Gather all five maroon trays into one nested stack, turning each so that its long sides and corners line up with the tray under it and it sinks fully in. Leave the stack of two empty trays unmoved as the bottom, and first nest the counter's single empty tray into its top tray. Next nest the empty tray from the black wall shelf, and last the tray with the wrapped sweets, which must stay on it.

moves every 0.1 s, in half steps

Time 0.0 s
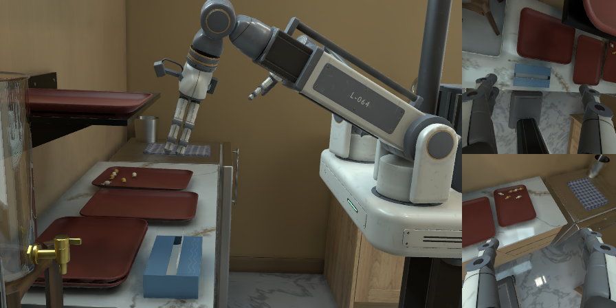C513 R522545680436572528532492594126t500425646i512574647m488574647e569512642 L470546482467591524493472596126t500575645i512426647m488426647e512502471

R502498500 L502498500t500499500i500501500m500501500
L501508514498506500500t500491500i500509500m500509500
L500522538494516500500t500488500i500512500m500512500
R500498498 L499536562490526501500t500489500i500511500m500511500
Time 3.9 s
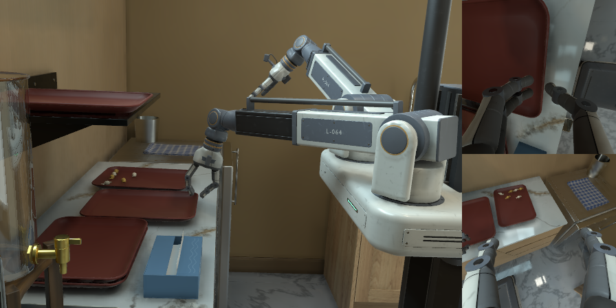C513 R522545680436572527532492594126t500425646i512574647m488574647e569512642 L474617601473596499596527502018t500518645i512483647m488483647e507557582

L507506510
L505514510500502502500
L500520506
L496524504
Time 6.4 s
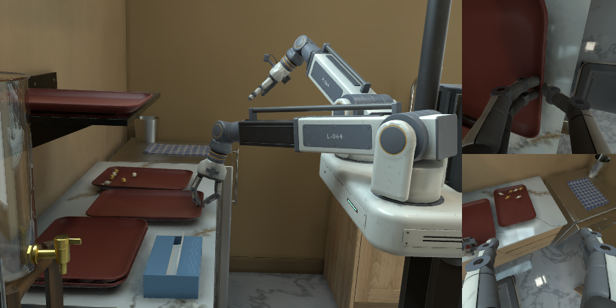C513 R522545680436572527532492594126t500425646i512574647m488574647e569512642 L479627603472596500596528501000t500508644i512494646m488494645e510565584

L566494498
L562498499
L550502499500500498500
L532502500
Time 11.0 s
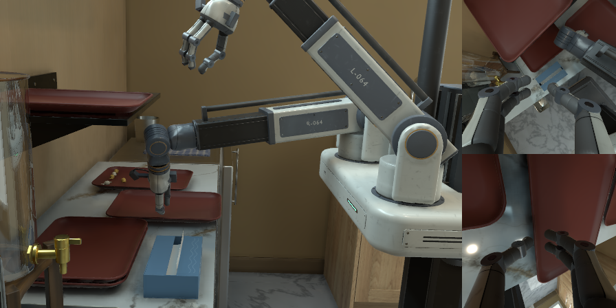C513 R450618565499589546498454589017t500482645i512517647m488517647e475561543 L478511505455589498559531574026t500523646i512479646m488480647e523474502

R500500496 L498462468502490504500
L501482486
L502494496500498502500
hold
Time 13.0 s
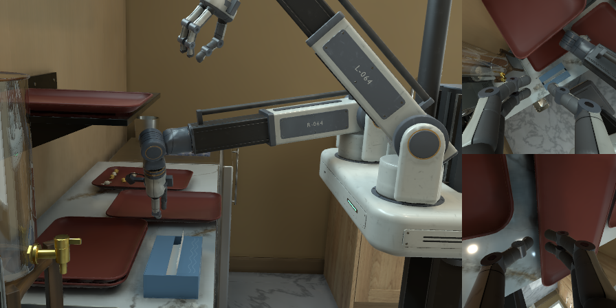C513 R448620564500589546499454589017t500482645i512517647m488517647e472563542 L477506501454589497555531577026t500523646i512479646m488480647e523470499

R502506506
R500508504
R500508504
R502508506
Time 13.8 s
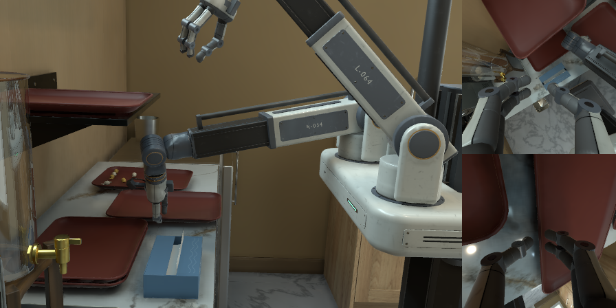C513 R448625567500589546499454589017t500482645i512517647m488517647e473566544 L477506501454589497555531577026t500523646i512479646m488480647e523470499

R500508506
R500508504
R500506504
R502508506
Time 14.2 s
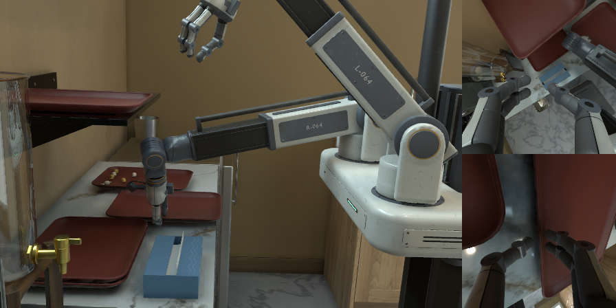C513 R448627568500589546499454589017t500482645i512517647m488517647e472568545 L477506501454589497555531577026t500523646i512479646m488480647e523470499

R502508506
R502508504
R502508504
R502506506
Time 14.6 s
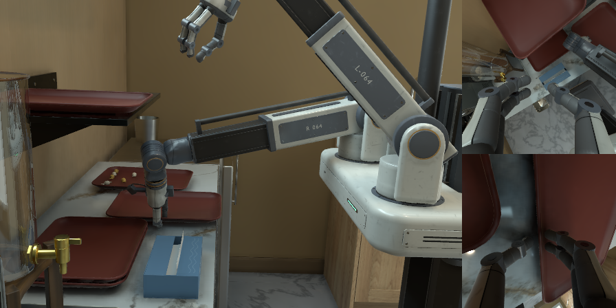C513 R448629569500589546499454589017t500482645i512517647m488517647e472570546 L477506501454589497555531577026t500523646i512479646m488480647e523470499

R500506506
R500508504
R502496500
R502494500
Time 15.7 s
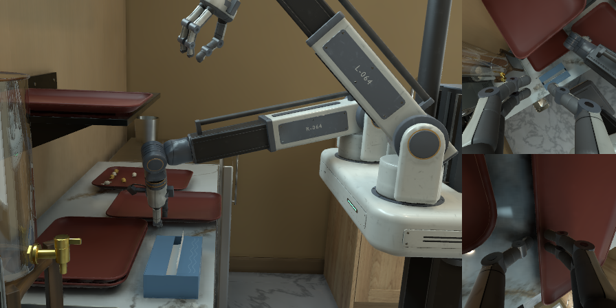C513 R448629569500589545499455589014t500484645i512515646m488515646e472570547 L477506501454589497555531577026t500523646i512479646m488480647e523470499

Rt500522489i500482492m500482492
R502498502t500524487i500480491m500480491
Rt500495503i500503502m500503502
Rt500504499i500497499m500497499
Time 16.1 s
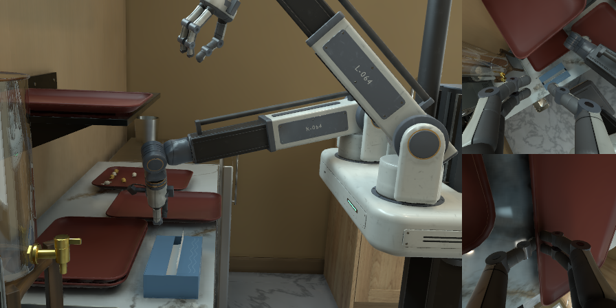C513 R448629570500589546499454589000t500492642i512509644m488509645e472571547 L477506501454589497555531577026t500523646i512479646m488480647e523470499

Rt500514493i500489495m500489495
Rt500520488i500484492m500484492
Rt500519489i500485493m500485493
Rt500519489i500485493m500484493
Ri500485493m500485493
hold
Rt500519489m500484493
R502496500502500500500
R502488498510500501500
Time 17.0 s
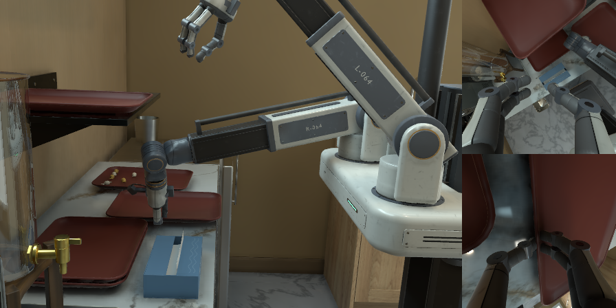C513 R448629570500589546499454589000t500493642i512507644m488507644e472571546 L477506501454589497555531577026t500523646i512479646m488480647e523470499

R502478498520500501500
R502472498528500500500
R500470498534500500500
R500470498536500500500t500519489i500484493m500483492
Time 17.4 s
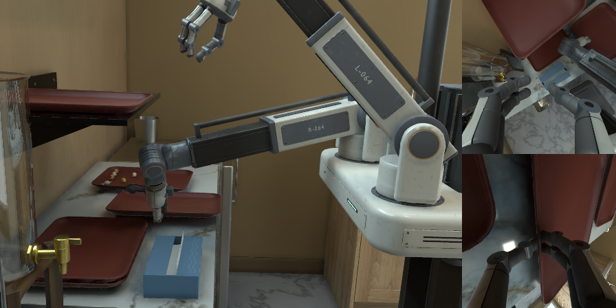C513 R448624570499578563499437578000t500494642i512508644m488508645e472572538 L477506501454589497555531577026t500523646i512479646m488480647e523470499

R502470498538498502500
R502472500538498502500i500482491m500482491
R502474498538500500500
R502474498538500500500
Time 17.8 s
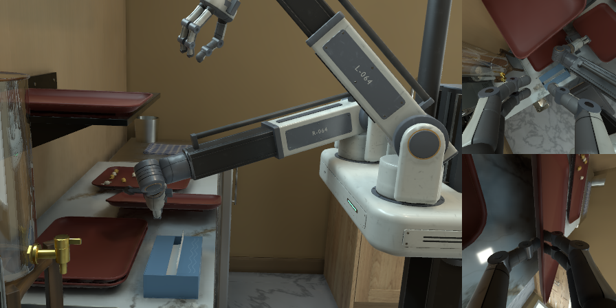C513 R448618570499558582499418558000t500495641i512508646m488508646e472578528 L477506501454589497555531577026t500523646i512479646m488480647e523470499

R502476498538500500500
R502476500538500502500t500517491i500480490m500480489
R502476500538500502500
R502474498536498500500
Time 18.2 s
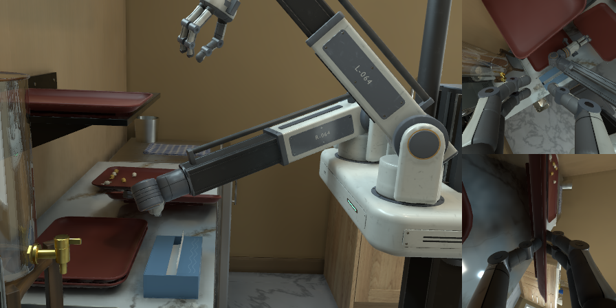C513 R448613570498533594500406533000t500496641i512510647m488510647e471586522 L477506501454589497555531577026t500523646i512479646m488480647e523470499

R497470490534492500500t500515492i500478487m500478487
R493466476526478501500
R490460462518466501500
R489460451508458502500
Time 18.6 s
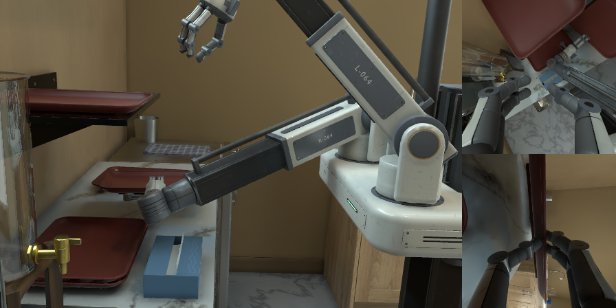C513 R446606565484515597497401515000t500496641i512510647m488510647e477589516 L477506501454589497555531577026t500523646i512479646m488480647e523470499

R491466444504452500500
R495474442502450500500
R499480440502448500500
R501486440502448500500
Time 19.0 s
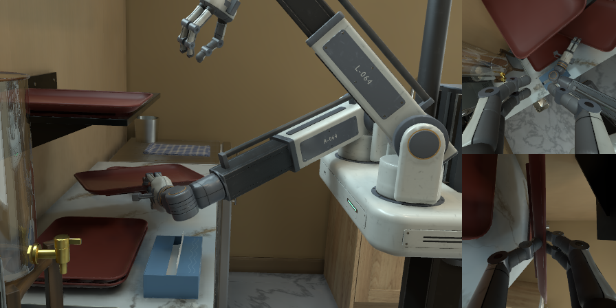C513 R443601552450515585491401512000t500496641i512510646m488510646e495584513 L477506501454589497555531577026t500523646i512479646m488480647e523470499

R503488440502448500500t500514493m500478487
R503490442500450500500
R503490442500450500500
R505490442500448502500
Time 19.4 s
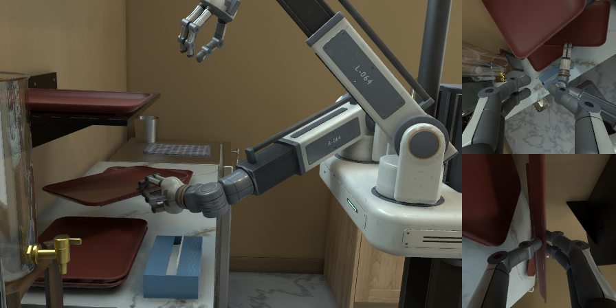C513 R443599538422516560486401509000t500496641i512510646m488510646e510581515 L477506501454589497555531577026t500523646i512479646m488480647e523470499

R505488442500448502500
R505488444500450500500
R505486444500450500500t500513494i500477487m500477487
R507486446500450502500
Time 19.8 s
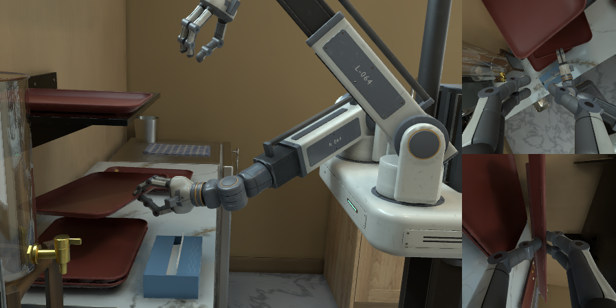C513 R443597524405517526483402504000t500496641i512510646m488510646e521578522 L477506501454589497555531577026t500523646i512479646m488480647e523470499

R507486450498454502500
R504488464498466502500
R503490478500478502500
R501494490500488502500
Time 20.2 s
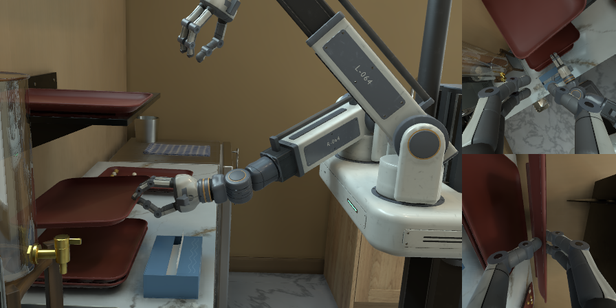C513 R444595515402518500482402500000t500496641i512510646m488509646e524576528 L477506501454589497555531577026t500523646i512479646m488480647e523470499

hold
hold
R500496500500502504500t500512495i500477486m500477486
hold
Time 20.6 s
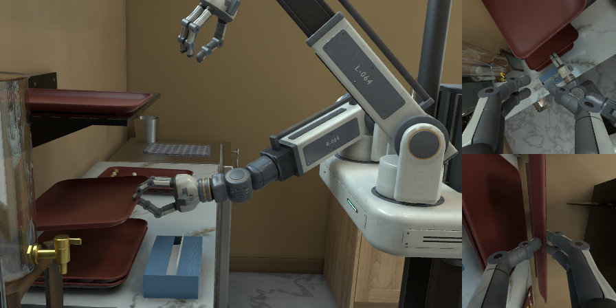C513 R444595515402518498482402499000t500496641i512510646m488509646e524576528 L477506501454589497555531577026t500523646i512479646m488480647e523470499

R502494500498500504500
hold
R502496502500500504500
hold
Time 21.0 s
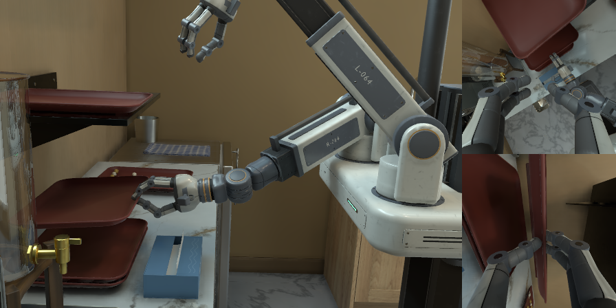C513 R444595515401517498483401500000t500495641i512509646m488509646e524576528 L477506501454589497555531577026t500523646i512479646m488480647e523470499

hold
R504514496500500498500
R504532492502500492500t500511496i500476486m500476485
R504542492503500490500
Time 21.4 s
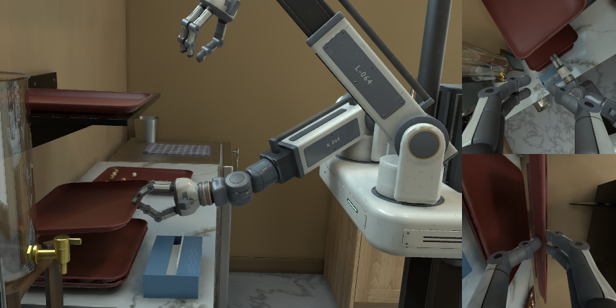C513 R444599514402520498480402499000t500495641i512509646m488509646e524578527 L477506501454589497555531577026t500523646i512479646m488480647e523470499

R502542494501500490500
R498534496501500488500
R496526498501500488500
R496518500499500490500
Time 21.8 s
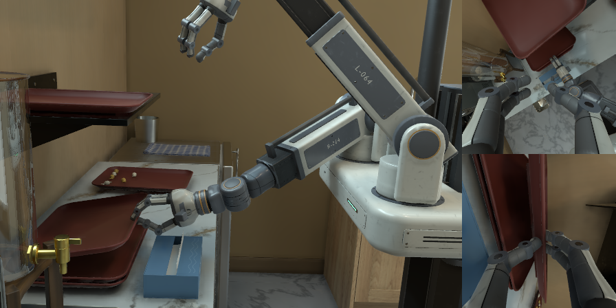C513 R444608513405530499470405498000t500495641i512509646m488509646e522580526 L477506501454589497555531577026t500523646i512479646m488480647e523470499

R496512500499500490500
R496506500499500486500
R498500500501500482500
R500496500501500476500
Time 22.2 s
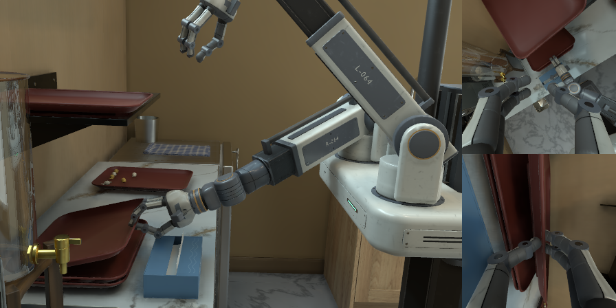C513 R443611513409541499459409498000t500495641i512509646m488509646e519577526 L477506501454589497555531577026t500523646i512479646m488480647e523470499

R500494500501500474500
R498496500500500470500
R498500502502502468500
R500502500502500466500
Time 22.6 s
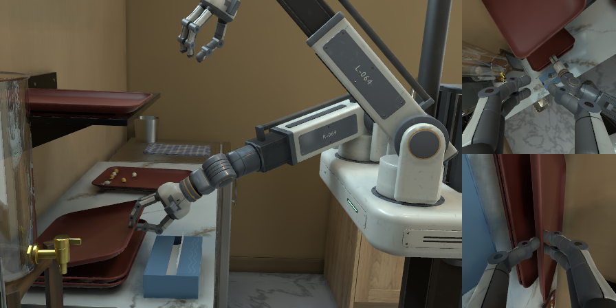C513 R442611513421561500439421498000t500494642i512507646m488508645e512568525 L477506501454589497555531577026t500523646i512479646m488480647e523470499

R502504498500500464500
R502506498500500464500
R500508500500500464500
R500512500500500464500t500515493i500480487m500480487
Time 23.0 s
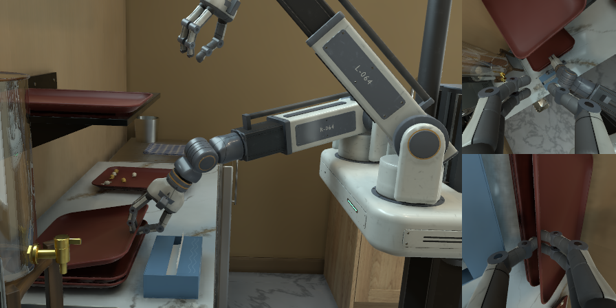C513 R443614513440580500420440498000t500493643i512506645m488506645e502561524 L477506501454589497555531577026t500523646i512479646m488480647e523470499

R500516500500500466500
R502518500500500468500
R502518500500500472500t500517492m500482489
R502514500501502480500
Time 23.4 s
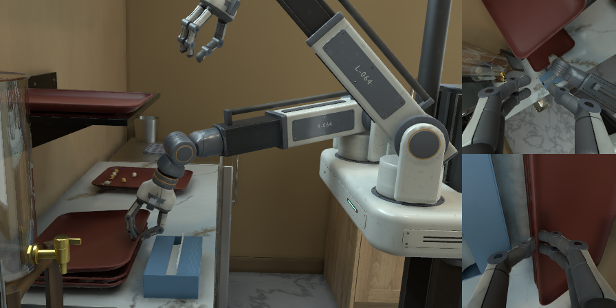C513 R443618513461592500408461498000t500492644i512505644m488505644e490559523 L477506501454589497555531577026t500523646i512479646m488480647e523470499

R502508500501502484500t500514493i500486492m500487492
R502502502t500505498i500496498m500496498
Rt500500499i500501500m500501500
Rt500499499i500503500m500503500
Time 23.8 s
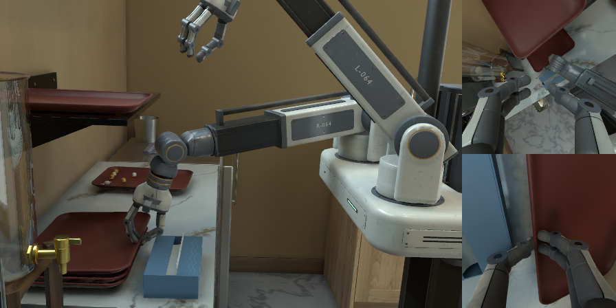C513 R443620513468595501405468498000t500490645i512506644m488506644e486559523 L477506501454589497555531577026t500523646i512479646m488480647e523470499

Rt500498499i500504500m500504500
Rt500497499i500504500m500504500
Rt500490500i500511502m500510502
Rt500491501i500511502m500511502
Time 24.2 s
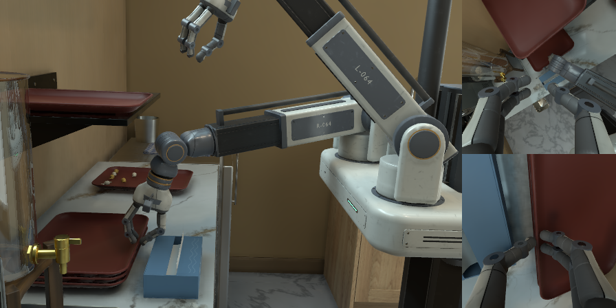C513 R443620513467595501405467498008t500485644i512511644m488511644e486559523 L477506501454589497555531577026t500523646i512479646m488480647e523470499

Ri500509502m500509502
Rt500497501i500505501m500506502
Ri500503501
hold
hold
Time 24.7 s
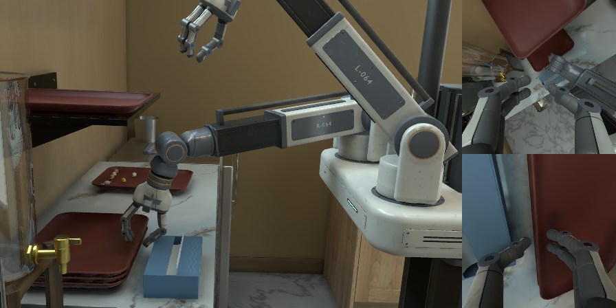C513 R443620513467595501405467498025t500478645i512520646m488520647e486559523 L477506501454589497555531577026t500523646i512479646m488480647e523470499

R506482500 L513504475500494498500
R514462499t500501500i500499500m500499500 L523510445502486496500
R520444499t500504499i500497499m500497499 L532516422504480496500
R524432499500500502500t500503500i500497500m500497500 L535518412504478496500
